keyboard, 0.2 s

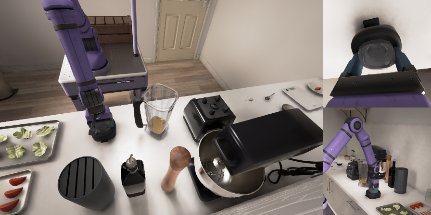R -234 610 400, 0 100 -1, -96 0 -27, 78. Camera 1580, 7 75 65, 100 -9 0

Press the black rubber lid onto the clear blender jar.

> a1 x10
